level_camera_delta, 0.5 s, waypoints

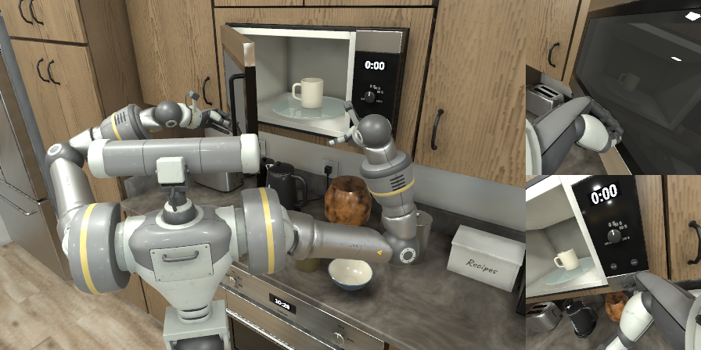R 210 381 978, -55 54 64, 76 0 65, 81, tips 13 -22 96, 17 101 99, 3 102 98, -11 102 95, -24 99 77. L -100 369 1089, 90 43 -6, -7 0 -100, 0, tips 12 -37 103, 18 -43 105, 3 -41 105, -11 -43 102, -23 -44 92. Camera 930, -2 45 89, 100 4 0

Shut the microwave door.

R500500501t499500500i500503498m500499500r500500500l500500500 L605500536500479492500t501499500i500502499m500500500r500500500l500500500
